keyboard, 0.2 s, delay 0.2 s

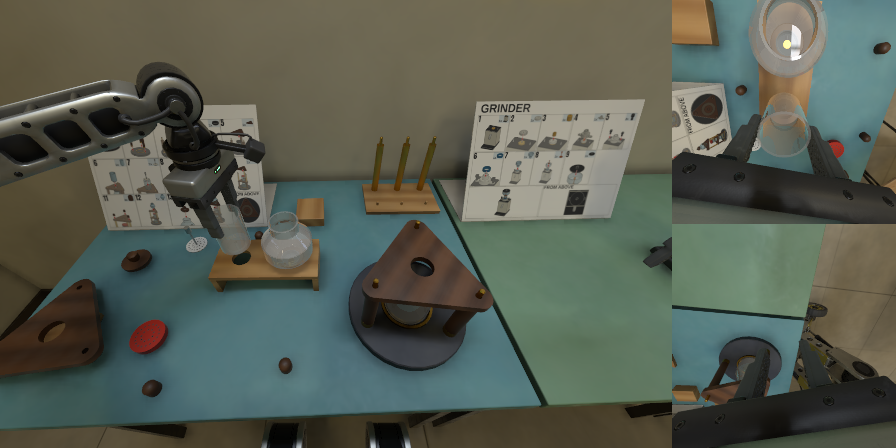R 396 244 157, -16 98 -6, 37 0 -93, 38. L -201 319 322, 0 100 0, -16 0 -99, 57. Base. Head 0 46. Camera 496, 0 72 69, 100 0 0

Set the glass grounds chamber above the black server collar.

L> d36 r38 s10 x4
